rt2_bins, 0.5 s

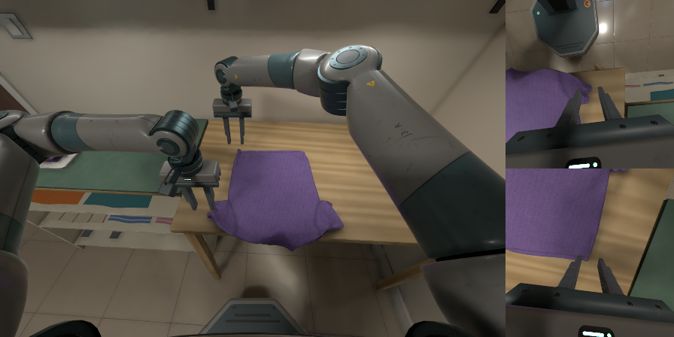R 716 70 92, 0 0 -100, 0 100 0, 40. L 421 146 92, 0 0 -100, 0 100 0, 41. Base. Head 0 48. Camera 135 2 573, 67 0 -75, 0 -100 0

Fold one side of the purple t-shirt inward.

0 129 126 101 128 128 128 175 133 124 100 128 128 128 165 128 128 128 128 128
